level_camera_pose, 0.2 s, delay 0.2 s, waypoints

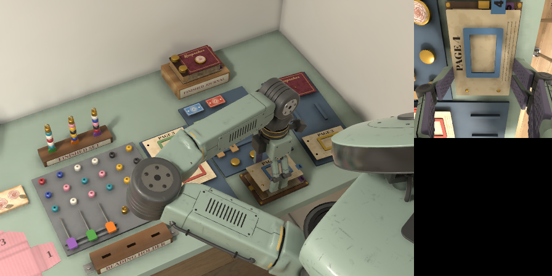R 169 1278 1052, -1 100 0, 48 0 -88, 80. Base. Camera 1328, 1 74 67, 100 -2 0
R542819513499600500548500412080 B500500500

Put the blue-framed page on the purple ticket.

R542824513499600500547500412077
